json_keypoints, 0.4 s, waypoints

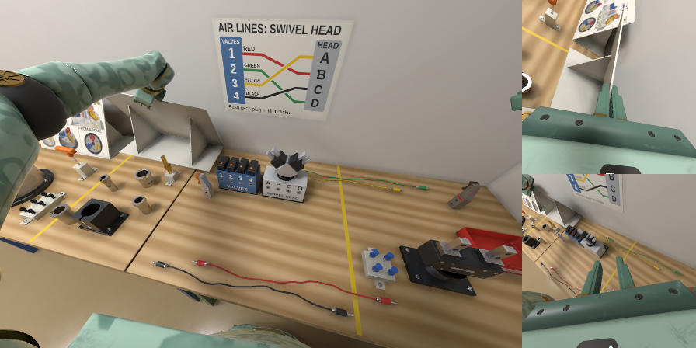R 428 -329 1334, 58 50 -65, 65 -76 0, 26. L 690 514 1176, 40 71 -58, 87 -9 49, 3. Base. Camera 127 12 1433, 70 10 -71, 14 -99 0
{"right": {"points": [358.7, -388.4, 1411.5, 413.6, -311.6, 1334.0, 443.1, -346.3, 1333.8]}, "left": {"points": [642.2, 429.0, 1245.8, 700.2, 512.8, 1181.5, 680.5, 514.8, 1170.4]}, "base": [0.0, 0.0, 0.000]}

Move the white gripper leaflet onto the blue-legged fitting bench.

{"right": {"points": [359.1, -388.9, 1412.0, 414.1, -312.1, 1334.6, 443.5, -346.8, 1334.4]}, "left": {"points": [641.3, 428.1, 1196.4, 698.2, 512.2, 1131.6, 680.9, 514.0, 1121.8]}, "base": [0.1, 0.0, 0.000]}
